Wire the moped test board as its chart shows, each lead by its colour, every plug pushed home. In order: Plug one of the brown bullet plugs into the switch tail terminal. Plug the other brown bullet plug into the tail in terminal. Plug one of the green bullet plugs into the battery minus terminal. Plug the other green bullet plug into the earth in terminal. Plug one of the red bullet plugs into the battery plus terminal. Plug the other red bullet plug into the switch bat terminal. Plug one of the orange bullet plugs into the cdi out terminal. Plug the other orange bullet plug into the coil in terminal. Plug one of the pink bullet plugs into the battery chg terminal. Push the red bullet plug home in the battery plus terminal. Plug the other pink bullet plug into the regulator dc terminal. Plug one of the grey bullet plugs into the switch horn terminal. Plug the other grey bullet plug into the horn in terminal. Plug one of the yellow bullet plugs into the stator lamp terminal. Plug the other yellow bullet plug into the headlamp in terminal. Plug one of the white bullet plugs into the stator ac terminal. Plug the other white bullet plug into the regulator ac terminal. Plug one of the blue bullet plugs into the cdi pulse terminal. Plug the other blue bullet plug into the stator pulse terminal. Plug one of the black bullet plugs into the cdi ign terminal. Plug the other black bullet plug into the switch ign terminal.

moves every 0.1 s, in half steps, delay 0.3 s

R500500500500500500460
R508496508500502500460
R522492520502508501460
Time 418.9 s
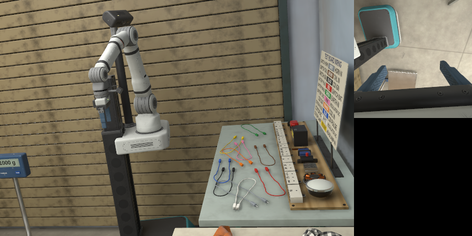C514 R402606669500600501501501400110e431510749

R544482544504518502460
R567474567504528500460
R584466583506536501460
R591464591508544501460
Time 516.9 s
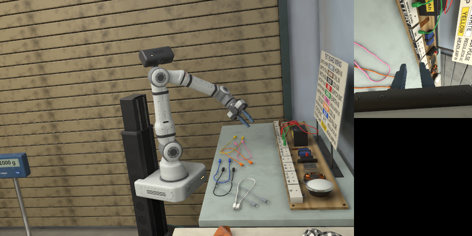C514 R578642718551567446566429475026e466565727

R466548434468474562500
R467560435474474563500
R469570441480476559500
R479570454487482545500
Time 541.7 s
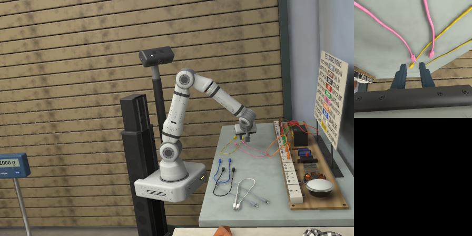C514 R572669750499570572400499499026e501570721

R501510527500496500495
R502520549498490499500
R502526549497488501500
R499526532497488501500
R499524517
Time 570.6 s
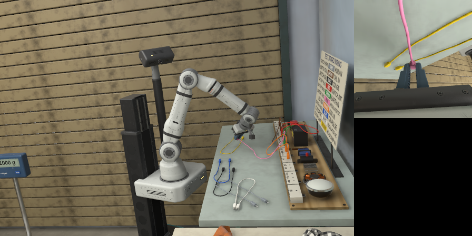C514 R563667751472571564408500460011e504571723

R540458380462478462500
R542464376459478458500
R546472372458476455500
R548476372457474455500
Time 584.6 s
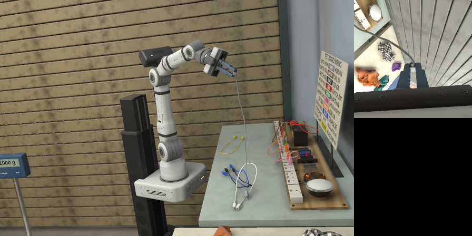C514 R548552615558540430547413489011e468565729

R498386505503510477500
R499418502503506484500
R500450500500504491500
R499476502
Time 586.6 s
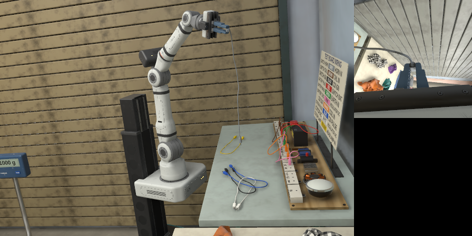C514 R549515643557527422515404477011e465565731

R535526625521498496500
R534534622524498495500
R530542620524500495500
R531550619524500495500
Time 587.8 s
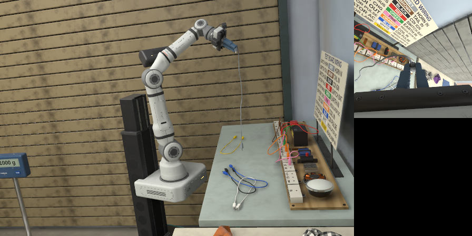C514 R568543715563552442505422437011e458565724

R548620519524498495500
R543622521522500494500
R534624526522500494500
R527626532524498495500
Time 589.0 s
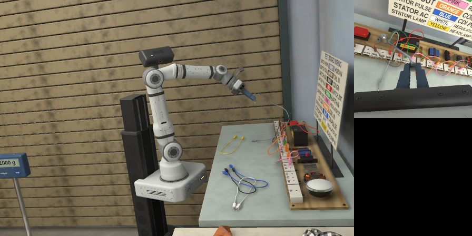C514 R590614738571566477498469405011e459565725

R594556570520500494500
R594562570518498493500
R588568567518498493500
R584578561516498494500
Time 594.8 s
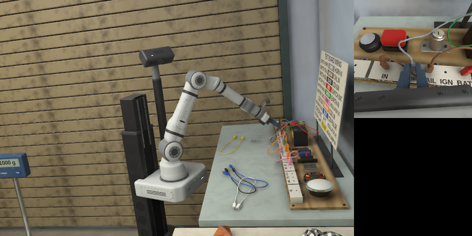C514 R631667775577564498498500400011e514577746

R500500500500500500500
hold
hold
hold
R500500500500500500510
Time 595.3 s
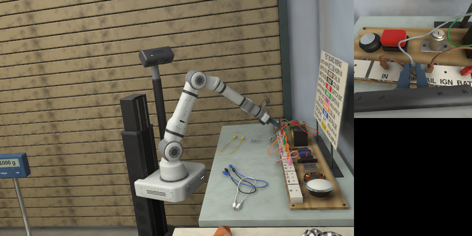C514 R631667775577564498498500400011e514577746

R500500500500500500509
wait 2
R497496501
R491486500501500503500
R480470500
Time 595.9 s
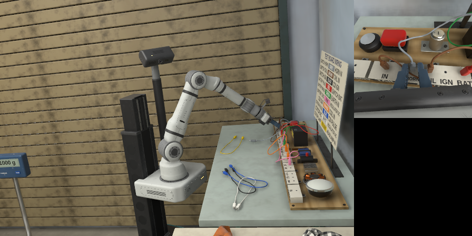C514 R631667775577564498498500400020e514577746

R471452496499504502500
R468440488495516502506
R471432467487538510500
R470430450483554519500
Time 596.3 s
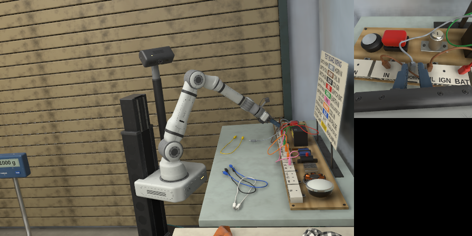C514 R629664775576565499498501400020e511576745

R459438445484560530500
R447446446489558541500
R439458451495552550500
R434472456501546557500
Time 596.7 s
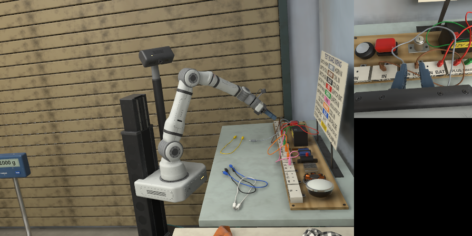C514 R623651769569568476475492404026e505573745

R436490456510538561500
R445508461518532563500
R458524466527524562500
R468534477534518561500
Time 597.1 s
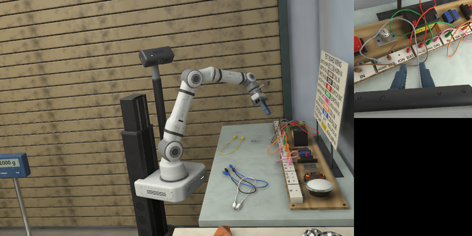C514 R612642759536582455449477417026e510575747

R477542488542512558500
R485546495546508553500
R490550502553504549500
R492552508557500545500
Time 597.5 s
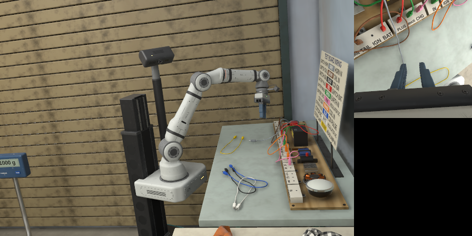C514 R602644752488593465446465423026e522581744

R495558511557496538500
R499558513554494531500
R500554511543494521500
R497546507529496513500
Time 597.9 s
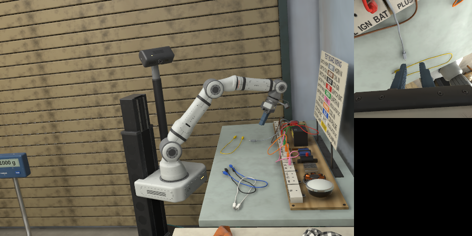C514 R598655752448586503456477413026e537592737

R493534506
R497524503504500502500
R497512501
hold
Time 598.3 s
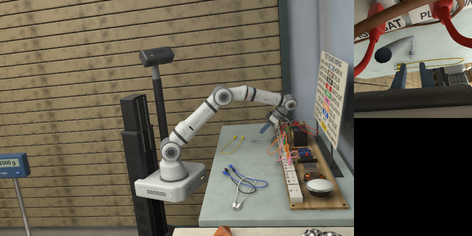C514 R598666754434571526462498408026e546601733

hold
hold
hold
R473510512498508499495
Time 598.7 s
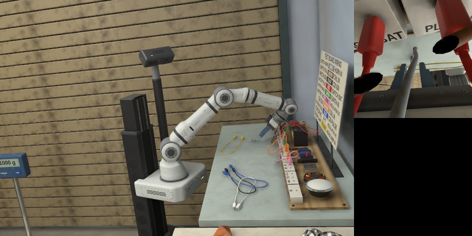C514 R597670755434570527462500408026e547602733

R448522523498516499500
R448528523499520497500
R469530515499518497500
R485526509500512500500
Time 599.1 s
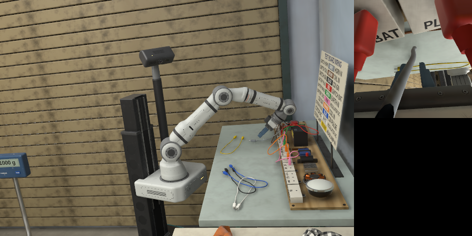C514 R594671756435570529459499409026e545600733

R491518505
R497512503
R498504499500500500479
R500500500
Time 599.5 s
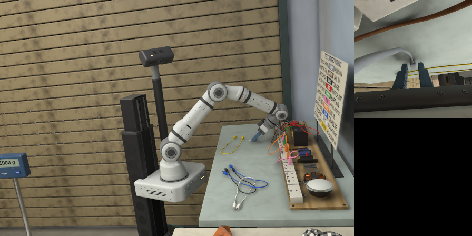C514 R587677759439571536449499414021e540594733

hold
hold
R500498500
R500484500
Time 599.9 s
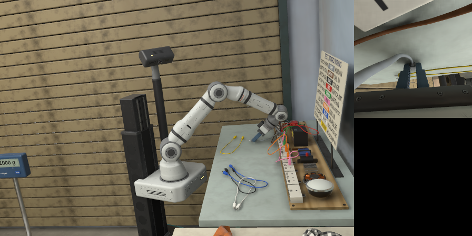C514 R587678759439570536449499414011e540594733

R501466503499500497500
R509438515497498492500
R518418528496496485500
R534410546491490470500
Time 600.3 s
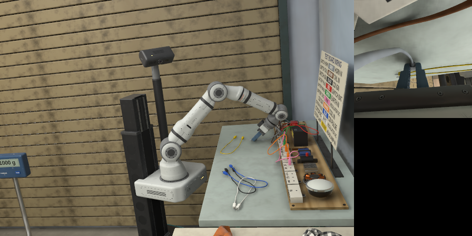C514 R587676759439571536449499414011e540594733

R548416559488486453500
R559430570485482441500
R564442572485482434500
R569456572484480432500
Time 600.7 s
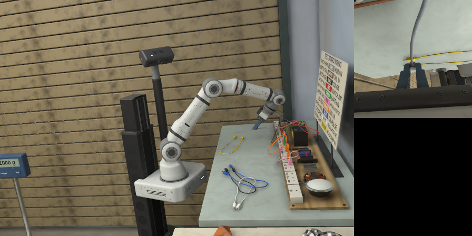C514 R593660766450581529454503411011e534589736

R571464571484480432500
R574474570482482433500
R577482569482482431500
R580490570484480432500
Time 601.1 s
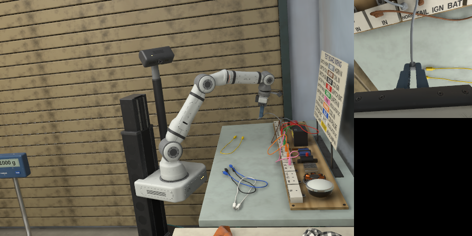C514 R606648781489598515470511405011e525583744

R585496570484480432500
R588510567484482436500
R584524563486484443500
R569540548489488456500
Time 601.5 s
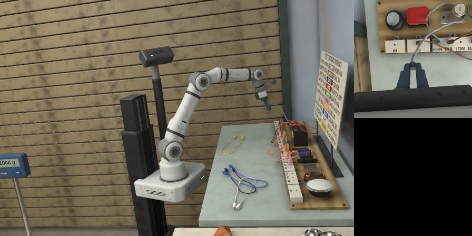C514 R622644796535594505489509401011e519581751

R549554533493490466500
R530560516495494481500
R515562506498498490500
R503552503
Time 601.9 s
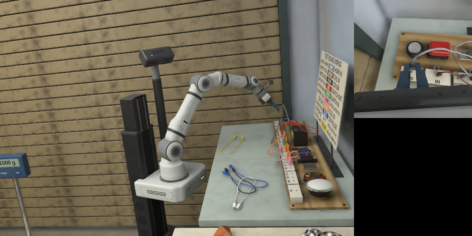C514 R637648807564577502500502400011e520585759

R493534501
R482516501
R477508503
R483502503
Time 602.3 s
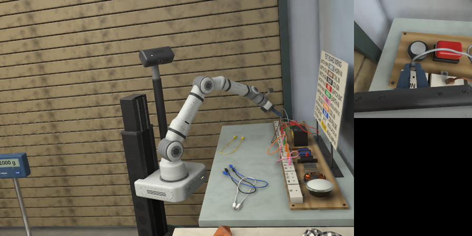C514 R640661810571570503503500400011e524588762

hold
hold
hold
hold
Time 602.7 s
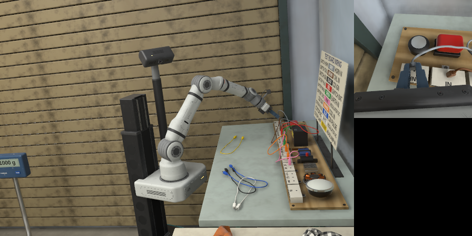C514 R637662811571570503503500400011e522587762

R501502498
R502504496
R502508496
R501510498
R500512500
R500512500
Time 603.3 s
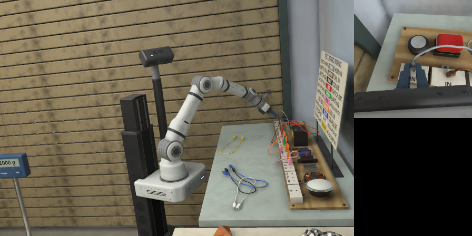C514 R637663810571571503503500400011e522587762

R500516500
R502520501
R503518499
R504516500
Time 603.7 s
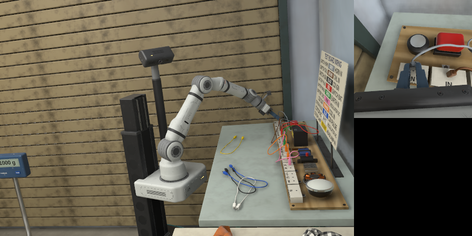C514 R637664810571570503503501400011e523588762

R505520498
R505524498
R507528499
R507530499
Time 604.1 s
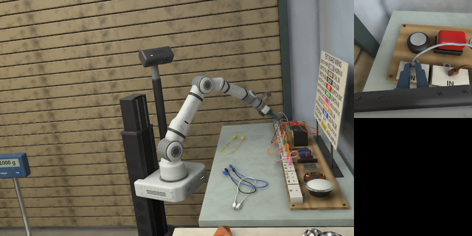C514 R637666810571570503503501400011e523588762

R509528500
R509534500
R510538498
R504504502500500500500
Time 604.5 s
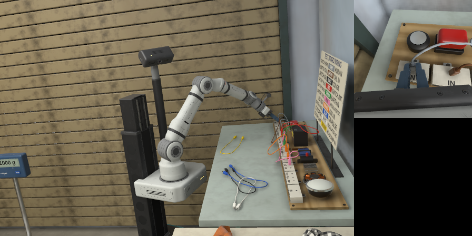C514 R637667810572570503503501400011e523589763

R504504500498500504500
hold
hold
hold
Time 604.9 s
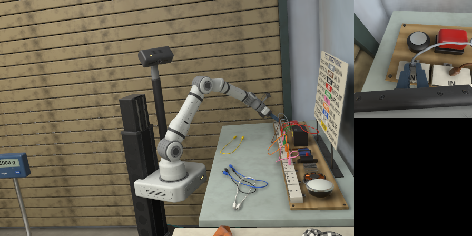C514 R637667810573569503503501400011e523588763

hold
R500500500
hold
hold
hold
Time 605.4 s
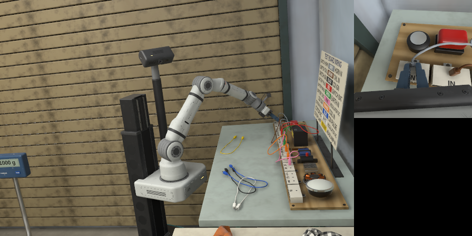C514 R637667810571570503503500400011e523588763

hold
R500500500500500500510
R500500500500500500509
hold
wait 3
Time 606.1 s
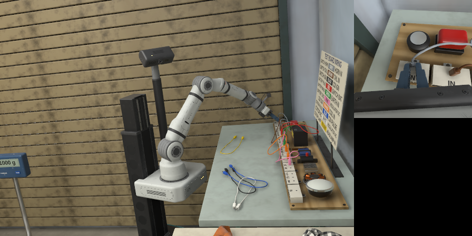C514 R637667810571570503503500400013e523588763

R496494498
R489482500501500503500
R472456499
R448426499505504504500
R425408497514516513506
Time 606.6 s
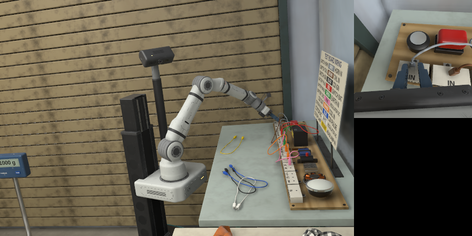C514 R637667810571570503503500400020e523588763

R411408494531532524500
R406424485545542533500
R407442474549548537500
R411462465548550539500
